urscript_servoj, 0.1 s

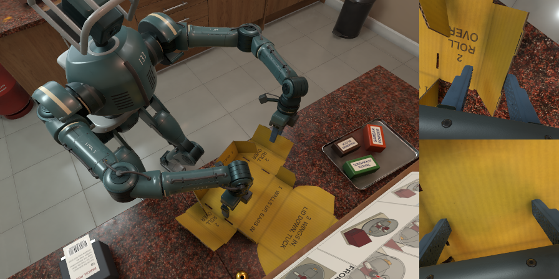R joints 86 9 -95 56 90 -83 48, 571 -47 15, 1 0 -100, 1 100 0, 105. L joints 85 41 -82 75 96 -86 33, 555 226 74, 1 -22 -97, 0 97 -22, 42. Torso joints 261. Base. Camera 713 -310 849, -37 41 -84, 79 62 -5
servoj([1.5076, 0.1484, -1.6596, 0.9838, 1.5722, -1.4530, 0.8445]) # right
rq_move(11) # right
servoj([1.4877, 0.7214, -1.4379, 1.3045, 1.6775, -1.5059, 0.5750]) # left
rq_move(157) # left
set_torso([0.261])
set_base([0.000, 0.000, 0.0000])

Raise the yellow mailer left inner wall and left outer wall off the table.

servoj([1.4787, 0.1386, -1.6694, 0.9567, 1.5674, -1.4298, 0.8281]) # right
servoj([1.4715, 0.7061, -1.4345, 1.2900, 1.6935, -1.4892, 0.5636]) # left
rq_move(163) # left
set_torso([0.260])
set_base([0.000, 0.000, -0.0002])
